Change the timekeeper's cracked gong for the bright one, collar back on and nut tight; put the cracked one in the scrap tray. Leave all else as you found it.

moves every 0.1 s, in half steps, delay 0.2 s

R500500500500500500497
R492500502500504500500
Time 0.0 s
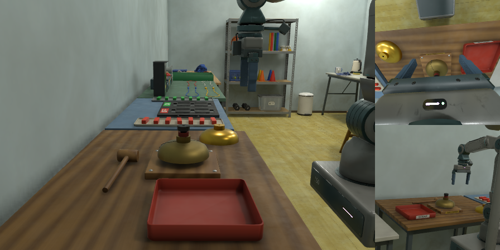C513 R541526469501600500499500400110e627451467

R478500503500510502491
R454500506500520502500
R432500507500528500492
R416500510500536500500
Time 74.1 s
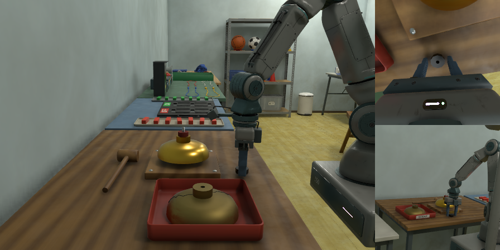C513 R538582460500600500516500599050e594458482

R500500500500500500497
R500500500500500500460
R500500500500500500460
R500500500500500500490
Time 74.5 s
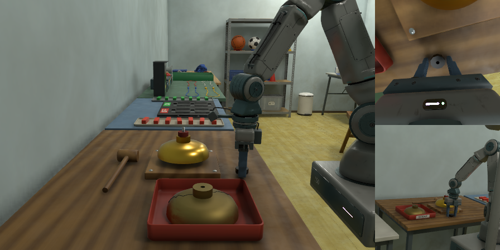C513 R538583460500600500516500599034e594459482

R500500500500500500490
R500498500500500500490
R500486500
R500468500
R500436502
R500410502
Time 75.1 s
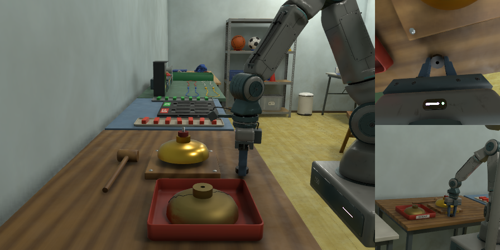C513 R538582460500600500516500599032e595458482

R498394500
R488392503
R464402512
R439418521
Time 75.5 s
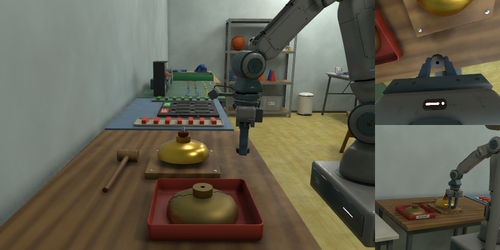C513 R538565461499600500516500599032e607454476

R415448531
R399474536
R392492540
R392500538
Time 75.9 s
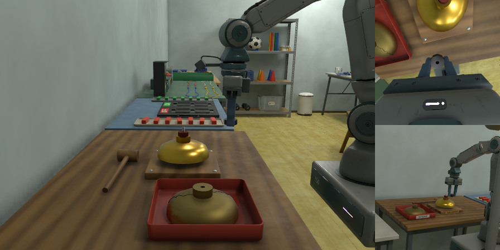C513 R527548464500600500516500599032e607454477

R401504534
R414508529
R443516521
R472522510
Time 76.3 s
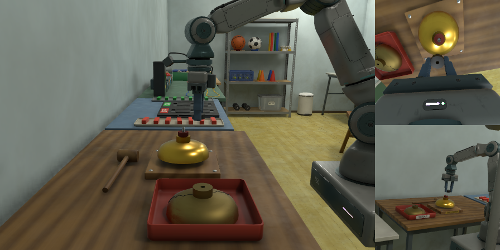C513 R506547472500600500516500599032e588462488

R491518504
hold
hold
hold
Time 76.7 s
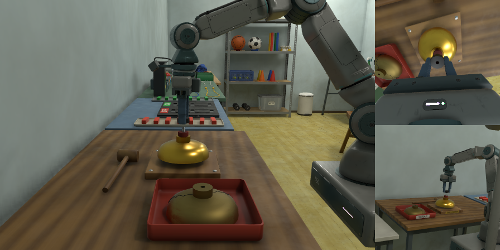C513 R498551475500600500516500599032e581467491

R502504498
R502510498
R500514500
R500512500
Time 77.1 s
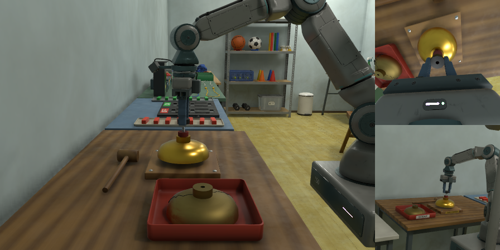C513 R498552474500600500516500599032e581467491

hold
R500502500
hold
hold
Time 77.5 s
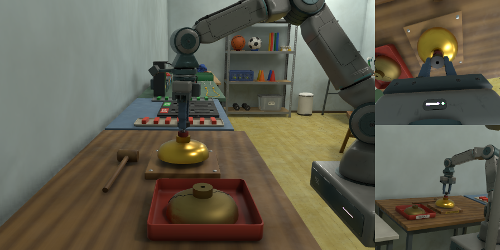C513 R498554474500600500516500599032e580468492

R500502500
R502506500
R500510500
R500508500500508500500
R500504500498546500500
R500504500498588500500
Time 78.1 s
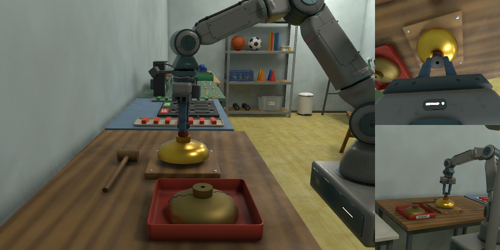C513 R498555475500600501516499599032e580468492

R500504500498612500500
R500504500498618500500
R500504500498620500500
R500504500496620501500
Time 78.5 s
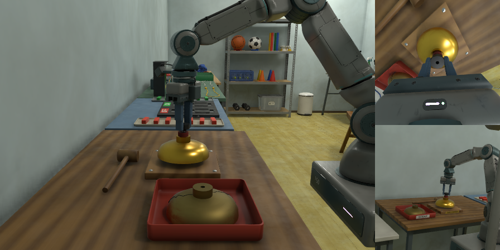C513 R498555475500600501562500579032e580467488

R500504500497620503500
R500504500497620503500
R500502500497620503500
R500502500497620503500
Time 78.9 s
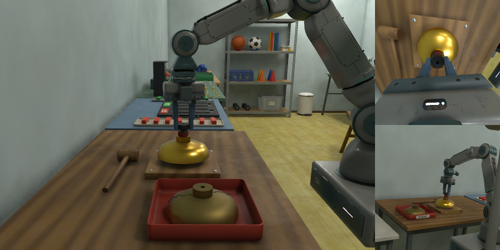C513 R498555475501600501600499507032e580466482

R500502500498618502500
R500502500498618502500
R500502500498620502500
R500502500498620502500
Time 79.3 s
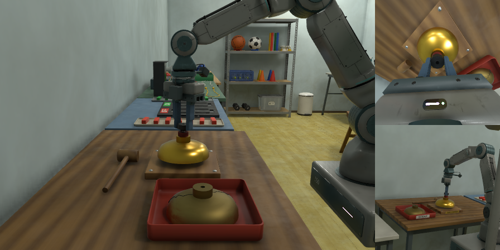C513 R498555475501600501572500431032e580465477

R502502500498620502500
R502502500498618502500
R502502500498618502500
R500502498498620502500
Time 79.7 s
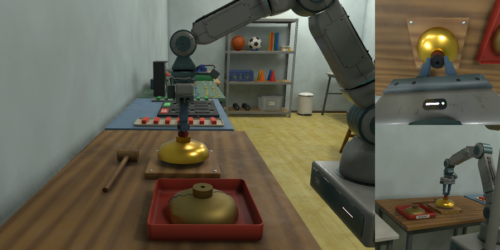C513 R498555475501600500497500400032e579465472

R500502498498620502500
R500502498498618502500
R500502498498618502500e505498485
R500502498498618502500
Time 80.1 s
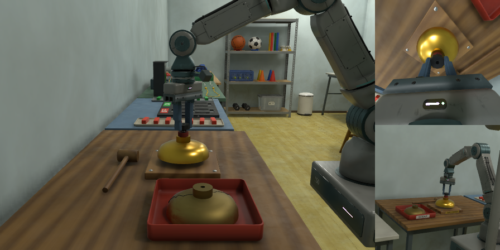C513 R498555475501600500424501435032e579465468

R500502498498620502500
R500502498500620502500
R500502498500618502500
R500502498500618502500
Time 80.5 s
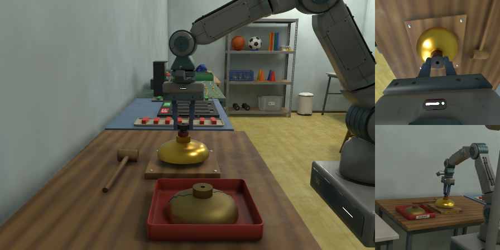C513 R498555475501600500401501512032e579465464

R500502498500618502500
R500502498500610502500
R500502498500572502500
R500502498500530502500
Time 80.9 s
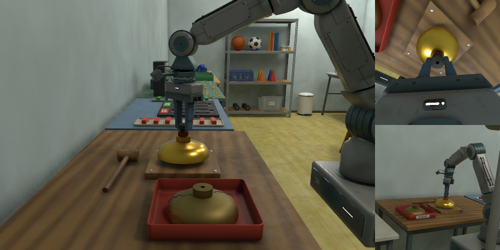C513 R498555475501600500442500582032e578465459

hold
hold
R500502498500498502513
hold
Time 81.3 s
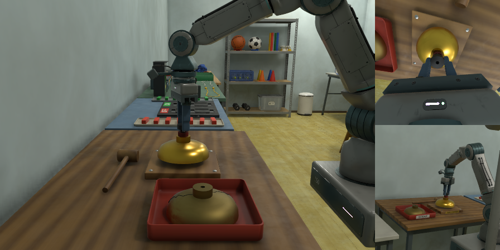C513 R498555475501600500472500596032e578466457

hold
hold
R500498500500492500500
R500500500500456500500
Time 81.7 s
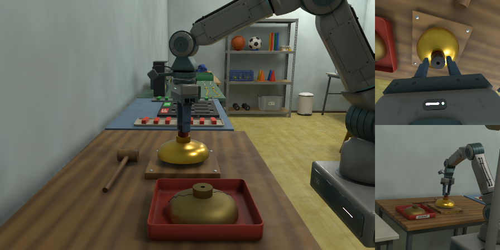C513 R498556474500600500471500596045e578466457

R498500502500416500500
R500500502502394500500
R500498500502390502500
R500500498500390500500
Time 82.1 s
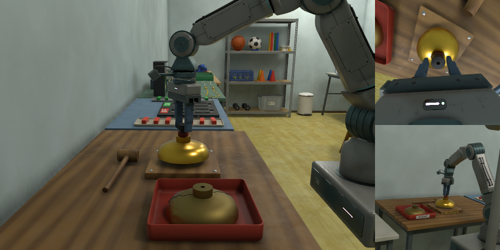C513 R498555474500600500445500583045e579465459

R500500502500390500500
R500500502502388500500
R502498500502388500500
R500498500500390500500
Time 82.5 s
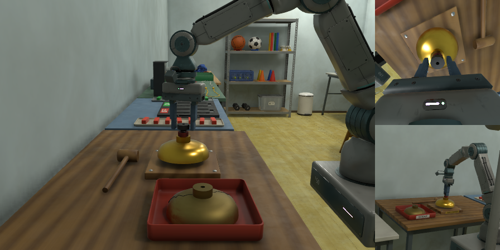C513 R498555474500600500402500520045e579465464

R498500500500390500500
R500500500500390500500
R500500500502388500500
R500500500502390500500
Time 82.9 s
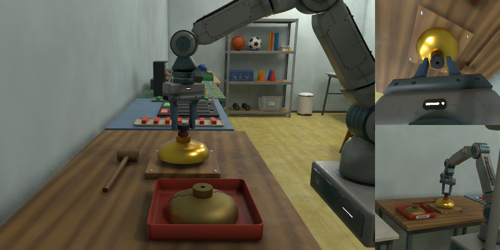C513 R498555475500600500416500445045e580464468

R500500500502390500500
R500500500500390500500
R500500500500388500500
R500500502502388500500
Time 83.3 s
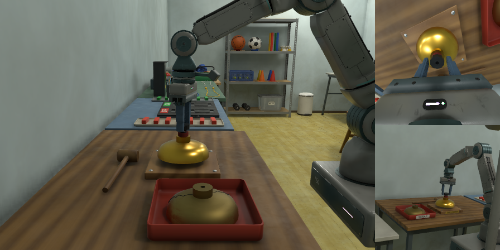C513 R498555474500600500480500402045e580464472

R500500500502390500500
R500500500500390500500
R500500500500390500500e502502530
R500500500502390502500
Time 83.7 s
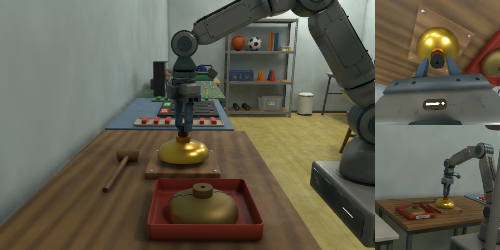C513 R498555474500600500555500417045e580465476

R500500500502390502500
R502500500502388500500
R500500502502388500500
R500500500500390500500
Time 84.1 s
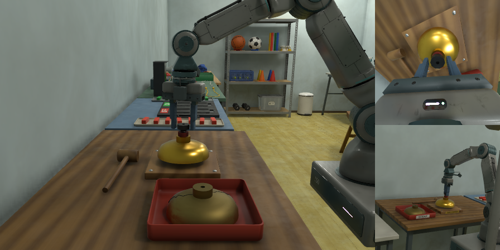C513 R498555474499600500598501480045e580465481

R500500500500390500500
R500500500502390500500
R500500500502396500500
R500500500500432500500
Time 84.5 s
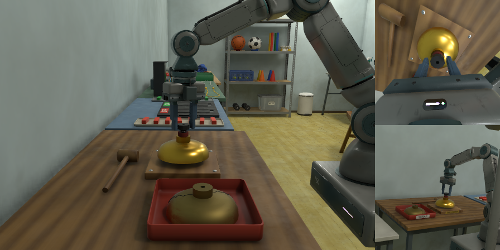C513 R498555474500600500584500555045e580466486

hold
R500500500500496500500
R500500498500500500460
R500500500500500500460
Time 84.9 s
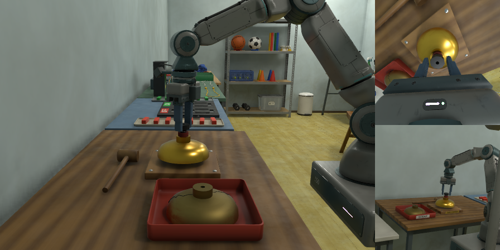C513 R498555475500600500547500588045e580467490

R500500500500502500466
hold
R500500500500508500500
R500500500500542500500
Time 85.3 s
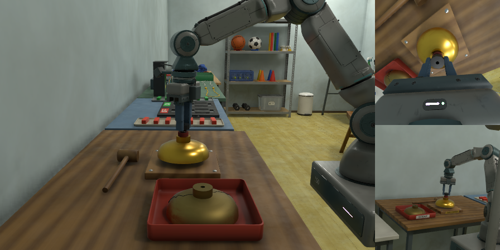C513 R498555475500600500547500588032e580467490

R500500500498582500500
R500500500498606500500
R500500500498612500500
R500500498498612500500
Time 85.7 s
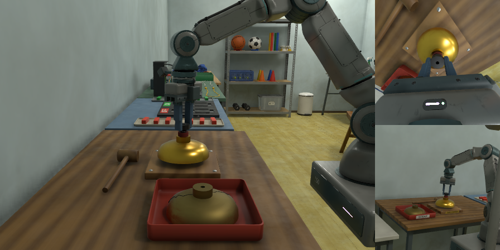C513 R498555475500600500570500571032e580467487

R500500498498610500500
R500500498496610501500
R500500498497612503500
R500500498497612503500
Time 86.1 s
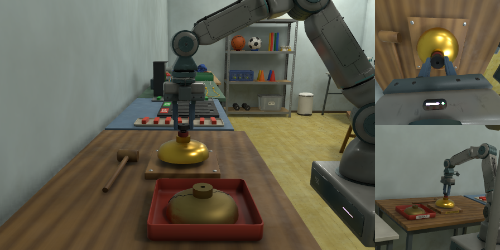C513 R498555475500600501600500501032e580465482

R500500498497610503500
R500500498497610503500
R500500498497612503500
R500500498498612502500
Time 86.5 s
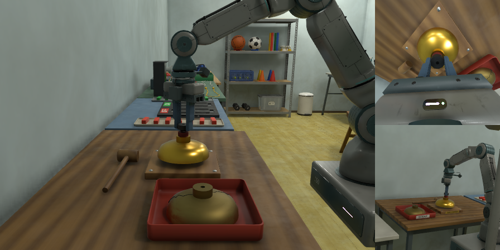C513 R498555475501600501571500430032e579465477

R500500498498610502500
R500500498498610502500
R500500498499610504500
R500500498499612504500
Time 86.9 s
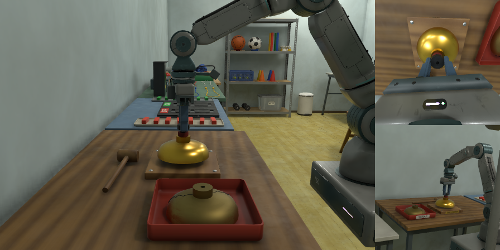C513 R498555475501600500501500400032e579465473

R500500498498612502500
R500500498498610502500
R500500498498610502500
R500500498498612502500
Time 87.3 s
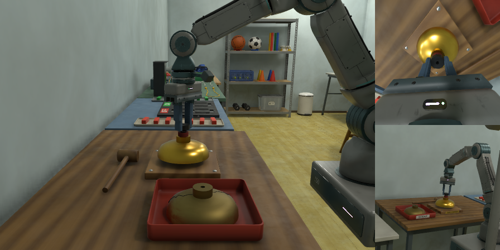C513 R498555475501600500429501429032e579464469

R500500498498612502500
R500500498498610502500
R500500498498610502500
R500500498498610502500
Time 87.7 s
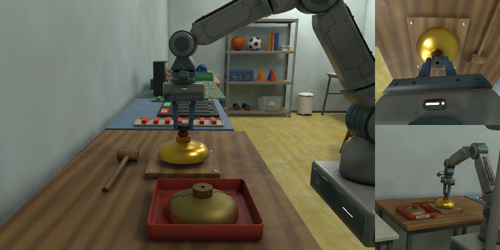C513 R498555475501600500400501500032e579465464

R500500498498612502500e503500485
R500500498498612502500
R500500498498604502500
R500500498500566502500
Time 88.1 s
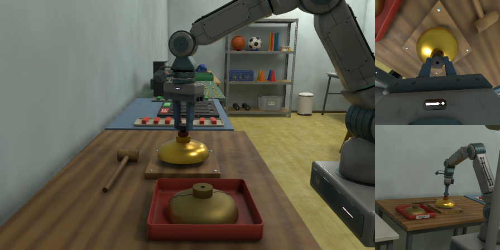C513 R498555475501600500429500570032e578465460

R500500498500526502500
hold
R500500498500500502500
R500500498500500502513
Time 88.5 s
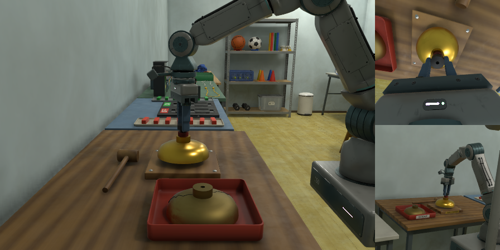C513 R498555475501600500471500596032e578466458

hold
hold
hold
R500500502500492500500
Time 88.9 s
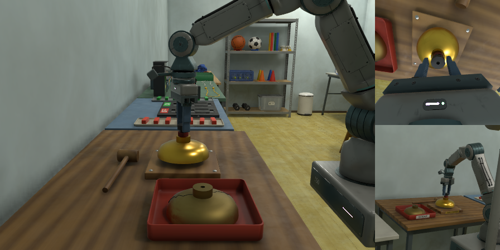C513 R498555474500600500472500596045e578466457

R500500502500456500500
R500500502500416500500
R500498500500394500500
R500500500502390500500
